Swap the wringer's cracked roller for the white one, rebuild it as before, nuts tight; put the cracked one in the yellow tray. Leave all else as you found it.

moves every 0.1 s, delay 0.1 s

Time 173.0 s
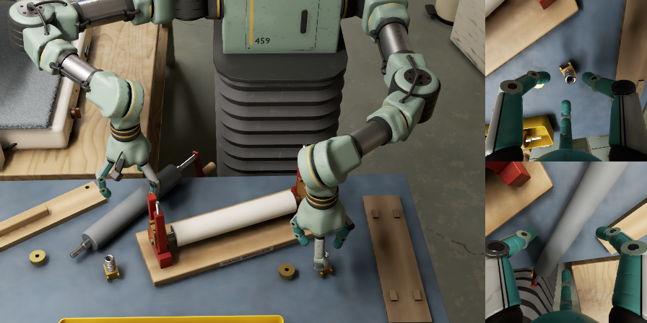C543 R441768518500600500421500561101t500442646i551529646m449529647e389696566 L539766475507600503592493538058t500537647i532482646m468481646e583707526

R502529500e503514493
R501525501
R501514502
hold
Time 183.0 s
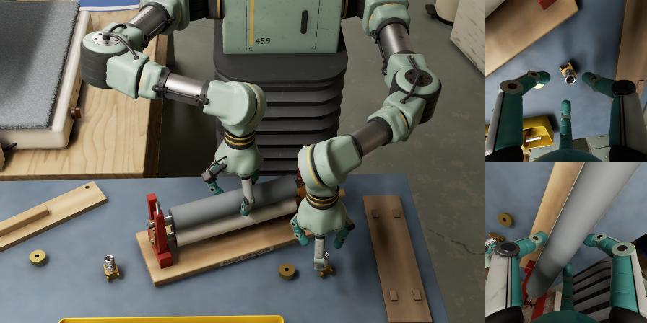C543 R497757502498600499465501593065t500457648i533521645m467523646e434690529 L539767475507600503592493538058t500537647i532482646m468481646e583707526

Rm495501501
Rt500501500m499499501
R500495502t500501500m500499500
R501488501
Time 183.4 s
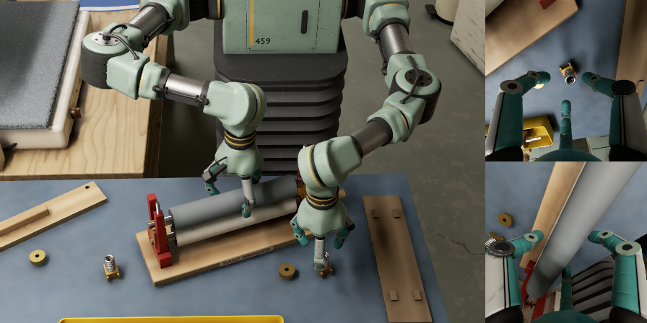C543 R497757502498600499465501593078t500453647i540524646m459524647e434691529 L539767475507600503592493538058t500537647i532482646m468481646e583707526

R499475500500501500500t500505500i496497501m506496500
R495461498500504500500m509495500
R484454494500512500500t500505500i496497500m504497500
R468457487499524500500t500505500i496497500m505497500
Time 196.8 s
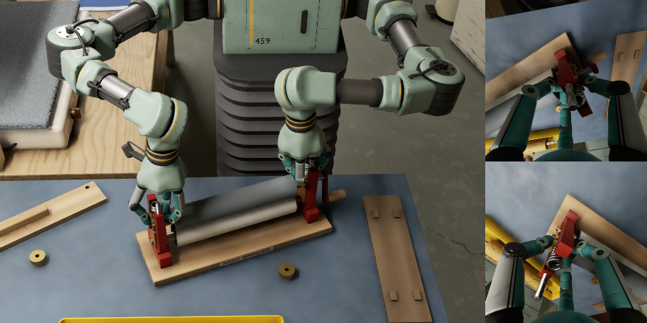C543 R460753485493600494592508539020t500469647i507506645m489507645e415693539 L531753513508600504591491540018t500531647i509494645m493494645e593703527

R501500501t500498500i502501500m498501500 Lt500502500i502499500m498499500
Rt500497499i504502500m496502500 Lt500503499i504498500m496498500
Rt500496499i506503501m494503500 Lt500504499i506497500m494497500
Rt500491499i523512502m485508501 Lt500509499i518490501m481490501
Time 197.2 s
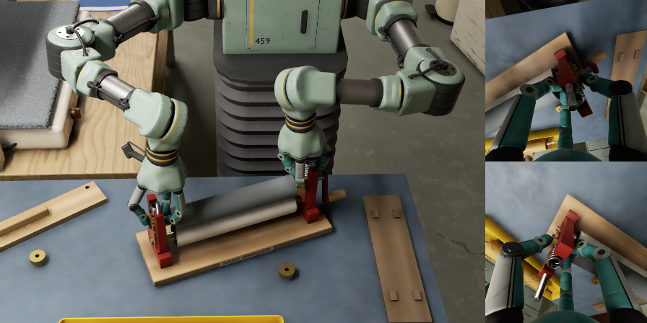C543 R460753485493600494592508539024t500466647i508507644m487508645e415693539 L531753513508600504591491540024t500535647i511493645m491493645e593703527

Rt500495500i522511502m486508502 Lt500506500i517491502m481491502
Rt500499500m486509502 Lt500501500
Rt500505500i510505501m489507502 Lt500496500i509494502
R501496502t500506500i502501500m492506501 L501496501t500493500i505496501m497498500
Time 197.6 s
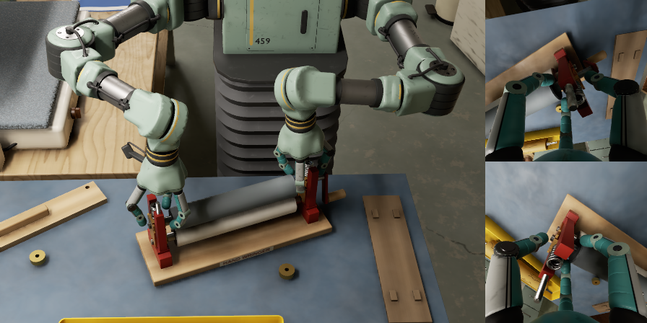C543 R460753485493600494592508539054t500461647i530518646m472516646e415694539 L531753513508600504591491540053t500540647i527485646m473484647e593703527

R501487501i499499500m498502500 L501488502i502498500
R501475501m502499500 L501476502
R501460501 L501460502i499501500
R500449502500499500500t500494500i505503500m497501500 L502447502t500501500i501500500m498499500
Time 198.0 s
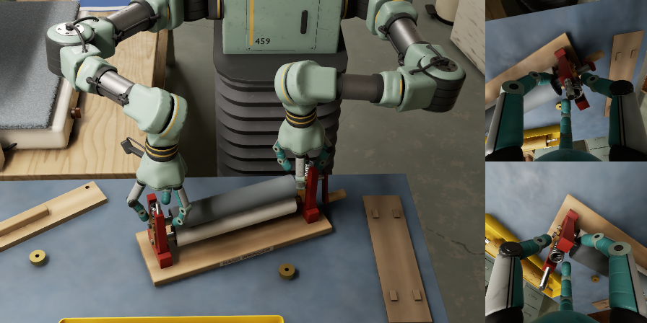C543 R460749484493600494592508539054t500466647i530517646m468519647e415692539 L531748513508600504591491540052t500534647i530482647m471483647e593701527

R494443504500496500500t500485500i512507500m489506500 L504437504500501501500
R485445507500490500500t500478500i519511500m482511500 L507434508499503502500
R467462511501479499500t500474500i523513500m477513500 L512438514498506504500
R451482515501469499500t500476500i522513500m478513500 L516446519498508506500
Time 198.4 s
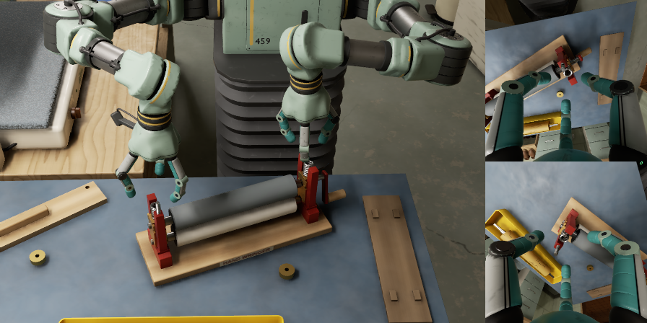C543 R457731485494600494589508546084t500449647i543525647m457525647e415681542 L532728514507600503592492538055t500535647i531482647m469482647e594687529

R440498518502462499500 L516458519498507506500
R438506518502460499500 L513469515498506505500
R440514518502461500500 L508482509
R443522517502463500500i501500500
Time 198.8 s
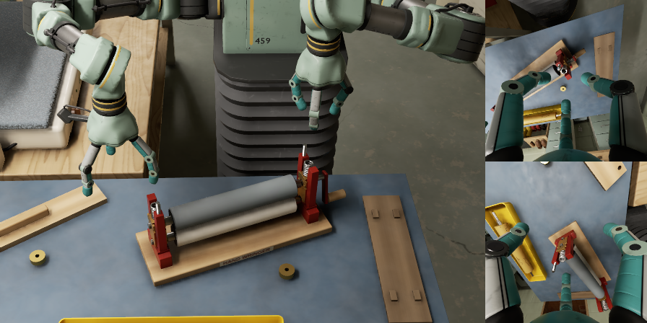C543 R437730491498600494561506579125t500429647i561536647m439535647e403679553 L536714520501600500595500530055t500535647i531482647m469482647e601677533

R445528516501465501500
R447532515501466501500
R448534515501466501500
R448534516502466501500
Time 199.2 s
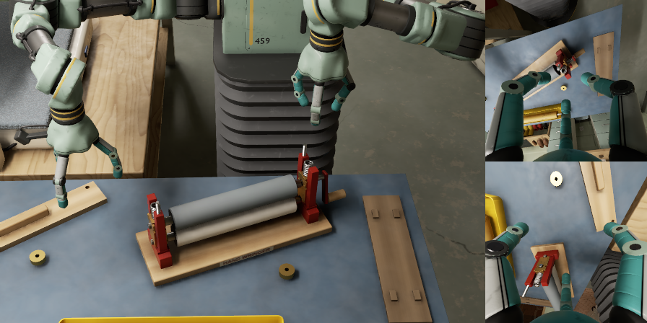C543 R418740496500600495524504597126t500429647i562535647m439536647e393685563 L537713520500600500595500530055t500535647i531482647m469482647e602676534

R448534516502466501500
R448534516501466501500
R448534516501466501500
R449534516501467501500
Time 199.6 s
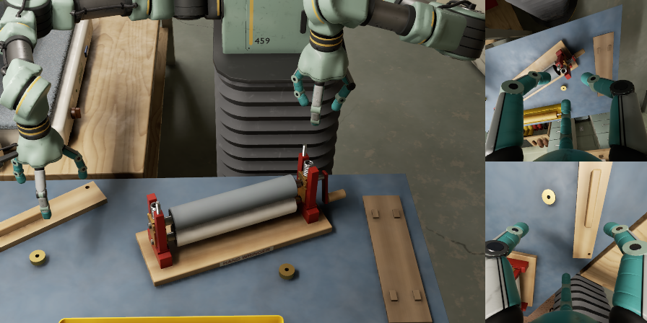C543 R399752501501600498483503599126t500429647i562535647m439536647e387691571 L537713520500600500595500530055t500535647i531482647m469482647e602676534

R452532515501469501500
R456528513501472501500
R465522511501477501500
R475515508501483501500 L502499501
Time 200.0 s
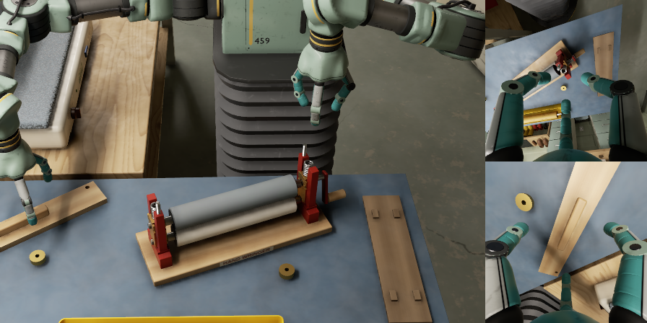C543 R383764505501600500450501586126t500429647i562535647m439536647e384696576 L537713520500600500595500530055t500535647i531482647m469482647e602676534

R487508505500490501500
R495502503
R500499502
hold
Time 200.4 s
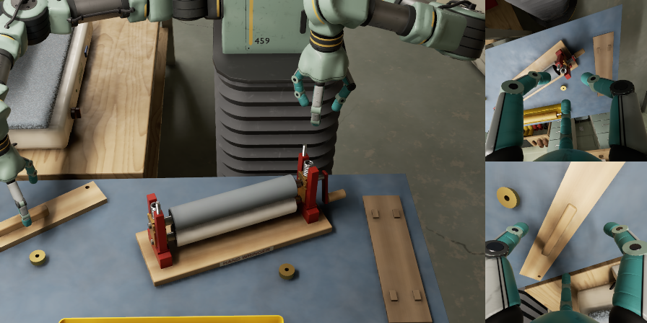C543 R377767507500600500440500580126t500429647i562535647m439536647e383698577 L537713520500600500595500530055t500535647i531482647m469482647e602676534

hold
R502507500500501500500t500501500
R503517498500502500500t500507500i492496501m507496501
R503527498t500501500i499500500m501499500
R502531498t500508501i490494502m509494502
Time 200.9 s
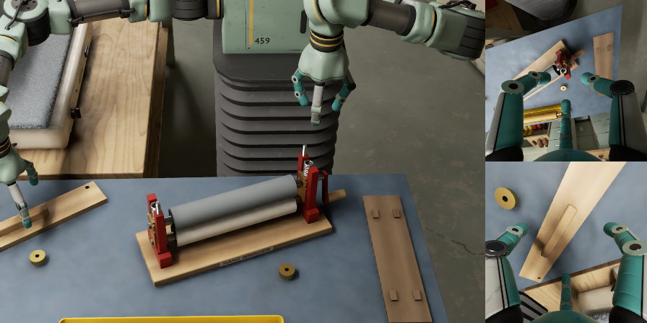C543 R378769506500600500440500580123t500431647i561535647m439535647e383698576 L537713520500600500595500530055t500535647i531482647m469482647e602676534

R502530500t500497500i503502499m497501499
R502525501
R501515502t500495499
hold
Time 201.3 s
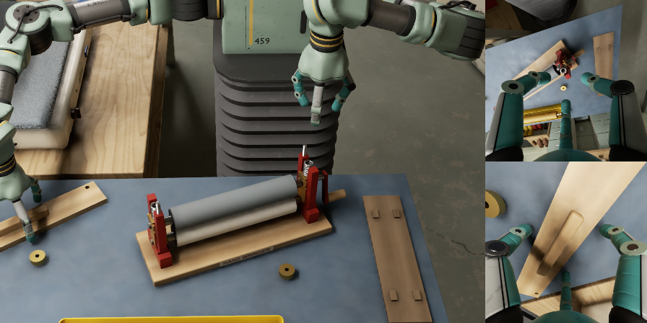C543 R378780505500600501441500581118t500432647i558534647m442533648e384703574 L537713520500600500595500530055t500535647i531482647m469482647e602676534

hold
Rt500507500i497497500m503499500
R501499501i496497500m504498500
Ri495497500
Ri495497500m504498500
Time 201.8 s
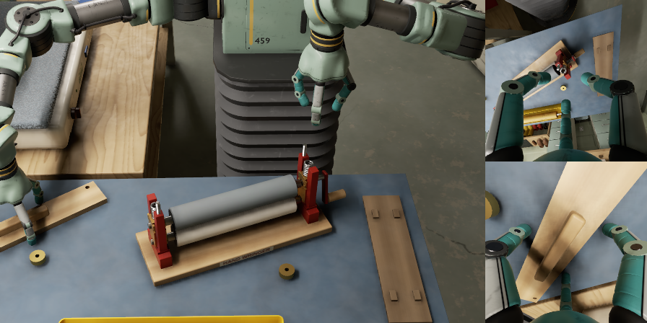C543 R378782506500600500441500581117t500435647i558533646m442534647e384703574 L537713520500600500595500530055t500535647i531482647m469482647e602676534

Rt500501500i495497500m505498500
Rt500501500i494497500m505497500
Rt500502500i494497501m505497500
Rt500503500i494497501m505497500
Ri494497501m505497501
Rt500503500m505497500
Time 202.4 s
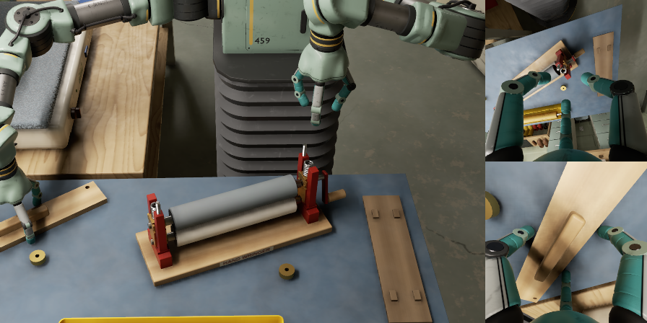C543 R378782506500600500441500581105t500439647i553530646m448530646e384703574 L537713520500600500595500530055t500535647i531482647m469482647e602676534

Rt500503500i495497500m505497500
Rt500503500i495497500
Rt500503500m505497500
Rt500503500i495497500m505497500
Rt500499500i495497501m505497501
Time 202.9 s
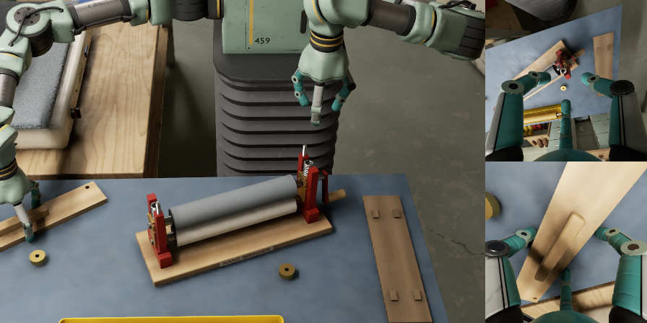C543 R378782506500600500441500581097t500442647i549529646m452527646e384703574 L537713520500600500595500530055t500535647i531482647m469482647e602676534

Rt500498500i495497501m505497501
Ri495497500m505497500
hold
Ri496498500m504498500
Ri495497500m504498500
Rm505498500
hold
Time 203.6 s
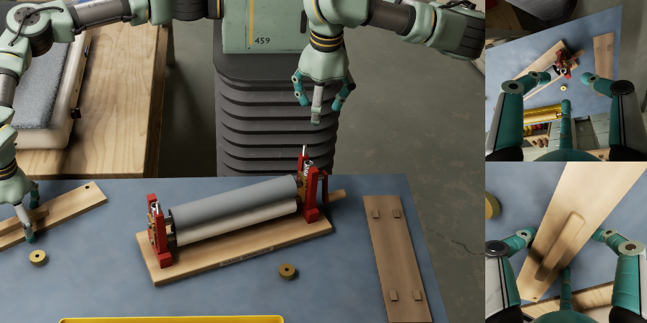C543 R378782506500600500441500581091t500440647i545526646m457525646e384703574 L537713520500600500595500530055t500535647i531482647m469482647e602676534

Ri495498500m500500501
Ri495498500m499500500
Ri496497500
Ri496497500m499500500
hold
Rt500508500i495496500m505497500
Rt500517499i484490497m517490497
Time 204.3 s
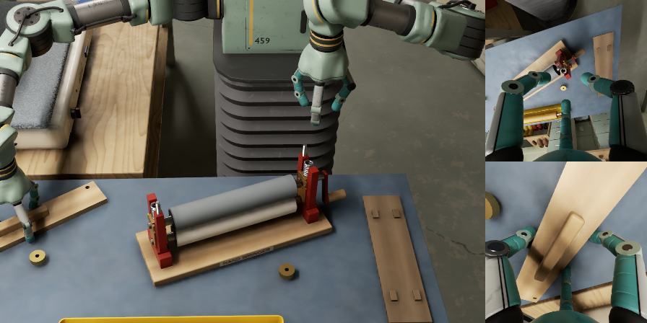C543 R378782506500600500441500581086t500440647i540524646m459524646e384703574 L537713520500600500595500530055t500535647i531482647m469482647e602676534

Rt500525498i474484493m527484493
Rt500527496i473483491m526483491
Rt500531495i479481492m520481492
Rt500532494i489481494m510481494
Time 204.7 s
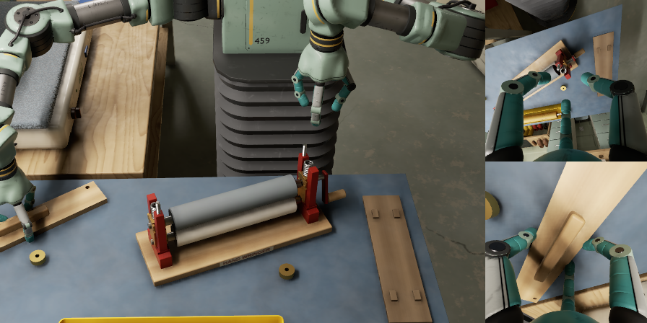C543 R378782506500600500441500581063t500444646i522522644m477522643e384703574 L537713520500600500595500530055t500535647i531482647m469482647e602676534

R502498501500500501500t500530495i494480495m506480495
Ri488484493m512484493
hold
hold
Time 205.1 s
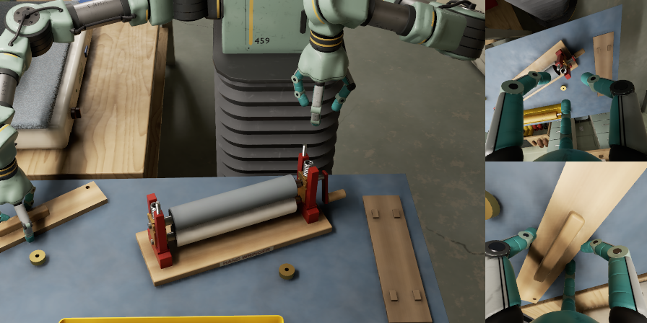C543 R378782506500600500441500581061t500444646i520521643m479522643e384703574 L537713520500600500595500530055t500535647i531482647m469482647e602676534

R502488501
R506477501i493483495m508483495
R519466501500501500500
R535461501500502500500e501482500
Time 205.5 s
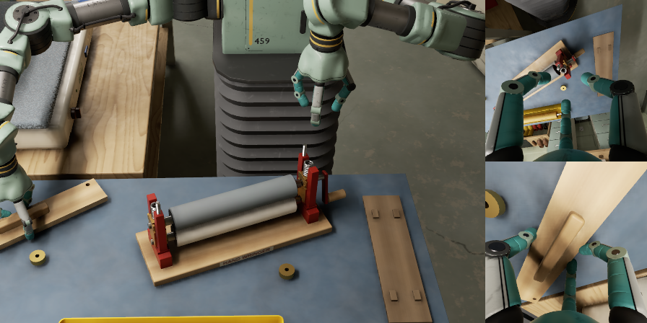C543 R379778505500600500441500581058t500444646i516522642m483522642e384702574 L537713520500600500595500530055t500535647i531482647m469482647e602676534

R548458500500503500500i493484495m508484495
R555458499500503500500
R558459499500504500500
R559460499500504500500
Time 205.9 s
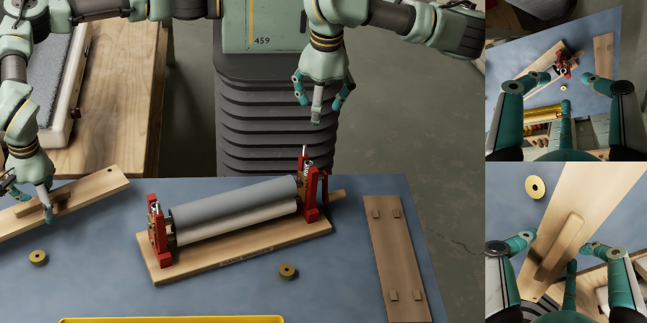C543 R394765505499600500444500583058t500444646i516522642m483522642e384696575 L537713520500600500595500530055t500535647i531482647m469482647e602676534

R559460499500504500500
R558460500500503499500
R559460500500503499500
R558460500500503499500
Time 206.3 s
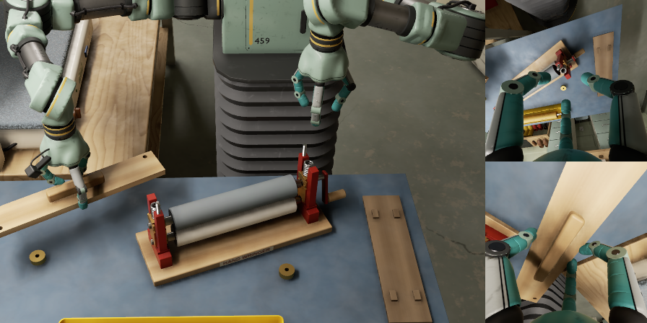C543 R414752505499600500448500585058t500444646i516522642m483522642e387691571 L537713520500600500595500530055t500535647i531482647m469482647e602676534

R559460499500503500500
R559461499500503500500
R559461500500503500500
R559462500500504499500
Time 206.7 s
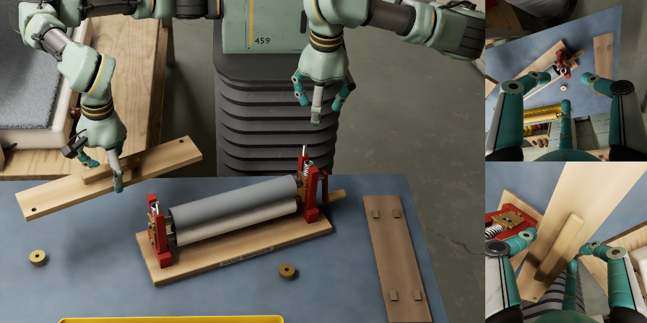C543 R434739504499600500451500587058t500444646i516522642m483522642e393684563 L537713520500600500595500530055t500535647i531482647m469482647e602676534

R562468500500504500500e533477471
R565476499500504500500e536482468
R568486499500504500500e540486466
R569491499500504499500
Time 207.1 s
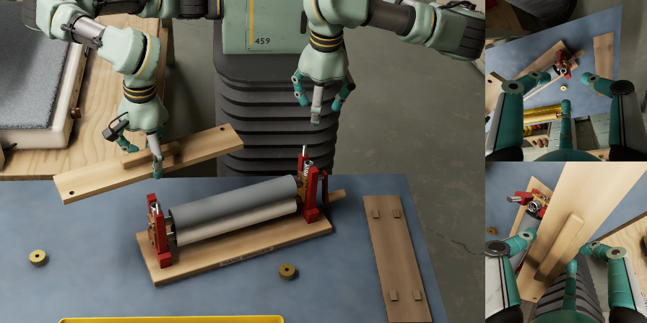C543 R455730504499600500455500589058t500444646i516522642m483522642e403676554 L537713520500600500595500530055t500535647i531482647m469482647e602676534

R569495499500504499500
R569496500500504499500
R566496500500504500500
R560498500499503500500
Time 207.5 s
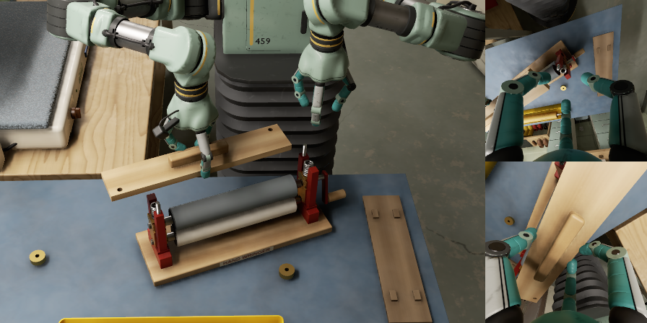C543 R479728503500600500459499591058t500444646i516522642m483522642e418673543 L537713520500600500595500530055t500535647i531482647m469482647e602676534

R544503500499503500500
R528510501
R513509501
R504505501
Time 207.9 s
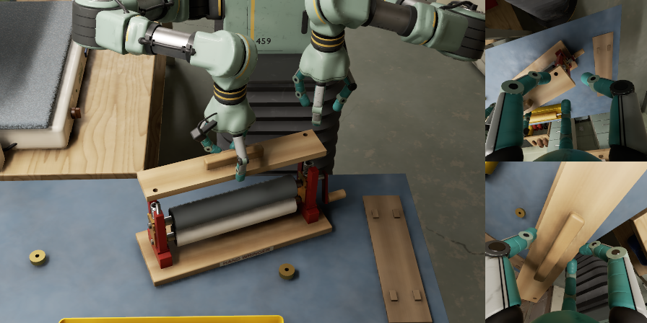C543 R494730503499600500462500593058t500444646i516522642m483522642e431673535 L537713520500600500595500530055t500535647i531482647m469482647e602676534

hold
hold
hold
hold
hold
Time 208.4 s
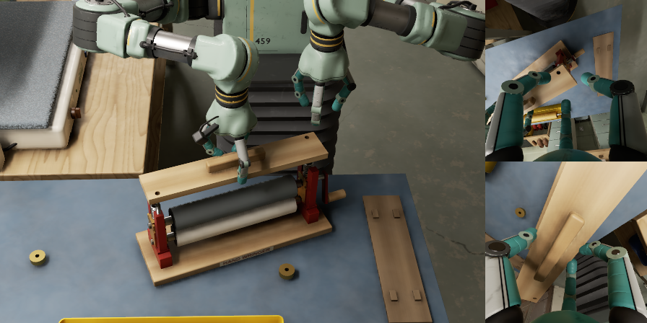C543 R494732503499600500462500593058t500444646i516522642m483522642e432675535 L537713520500600500595500530055t500535647i531482647m469482647e602676534

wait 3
R499499502500500499500
R499500502499500499500
R499501502498500498500
R499500501498499498500
